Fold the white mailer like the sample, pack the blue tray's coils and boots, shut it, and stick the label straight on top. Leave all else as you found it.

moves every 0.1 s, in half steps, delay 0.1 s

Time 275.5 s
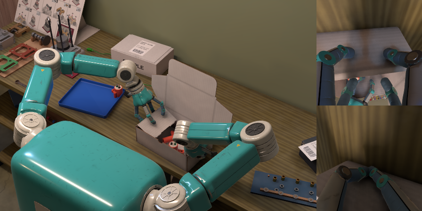C540 R534819555534586537408538497018t500492622i504500627m500523622r475500622e568743495 L489807594541590487498516599060t500537623i538500623m500463623r463500623e396747604

L508512498537492517500
L506512500539490515500
L506512500539490515500
L505512503540488511500i498500499
L501510506541488506500
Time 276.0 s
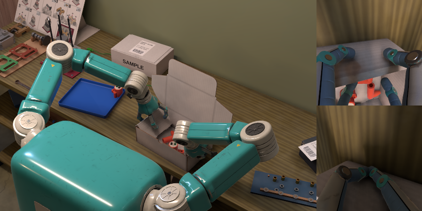C540 R534819555534586537408538497018t500492622i504500627m500523622r475500622e568743495 L490810595527593524489478597060t500537623i537500623m500463623r463500623e409739600

L498508507538488503500
L496508509533488500500m500501499
L489506513527490501500i501500501
L483504513521490503500
L481502513517490502500
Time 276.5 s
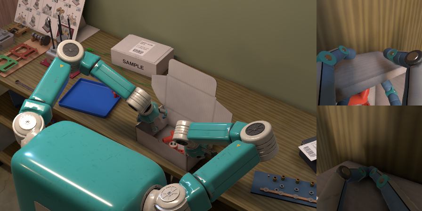C540 R534819555534586537408538497018t500492622i504500627m500523622r475500622e568743495 L488811598521582552480451585061t500537623i536500623m500462623r463500623e417737598

L483502513515492502500e511492493
L486502512513494501500m500503500
L490500509509496502500
hold
Lm500503500
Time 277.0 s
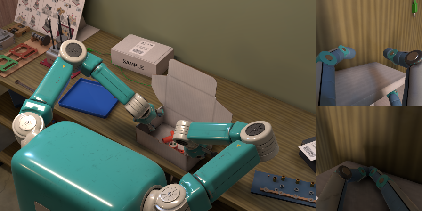C540 R534819555534586537408538497018t500492622i504500627m500524622r475500622e568743495 L485812600518577561477443579061t500537623i537500623m500462623r462500623e419736597

hold
Lr502500499
Lm500504500
Lr503500500
L497500505498502499500r503500500
L495502505497504495500m500504500
L496504507494506491500m500504500r503500500
L496506507492508492500r504500500
